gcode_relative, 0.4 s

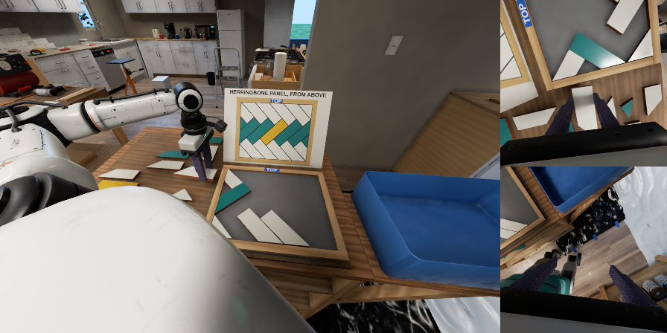R 299 -222 309, 0 0 -100, 0 -100 0, 128. L 317 478 80, 0 0 -100, -83 -56 0, 47. Base. Head 46 42. Camera 128 60 494, 52 53 -67, 72 -70 0

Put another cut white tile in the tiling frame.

T2 G91 G1 X74.1 Y-81.0 Z7.9 A0.1 B0.1 C-14.5 S37.4
